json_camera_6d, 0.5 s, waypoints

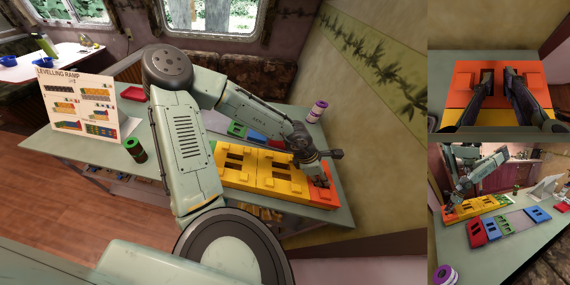R 389 129 517, 65 60 47, -24 75 -62, 25. Base. Head 14 50. Camera 542, 0 -64 -77
{"arm": {"position": [0.389, 0.129, 0.517], "rotation": [0.721, -0.290, -0.629, -0.241, 0.746, -0.620], "gripper": 0.025}, "base": [0.000, 0.000, 0.000], "head": [0.243, 0.873]}

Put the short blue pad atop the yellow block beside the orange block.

{"arm": {"position": [0.389, 0.119, 0.505], "rotation": [0.724, -0.291, -0.625, -0.241, 0.742, -0.625], "gripper": 0.032}, "base": [0.000, -0.001, 0.000], "head": [0.242, 0.873]}
